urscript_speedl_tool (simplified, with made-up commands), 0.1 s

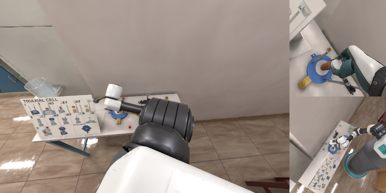R -207 563 431, 7 100 3, -48 0 88, 19, tips 15 22 124, 15 69 125, 7 45 64, -10 43 57, -22 41 52. Base. Head -69 50. Camera 714, 0 77 64, 100 0 0

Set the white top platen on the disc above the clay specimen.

speedl(in_tool([0.000, 0.000, 0.000, 0.00, 0.00, 0.00]), a=5)
rq_move(243)
set_thumb([0.000, 0.000, 0.000])
set_index([0.000, 0.000, 0.000])
set_middle([0.000, 0.000, 0.000])
set_ring([0.000, 0.000, 0.000])
set_little([0.000, 0.000, 0.000])
set_base([0.000, 0.000, 0.00])
set_head([0.00, 0.00])
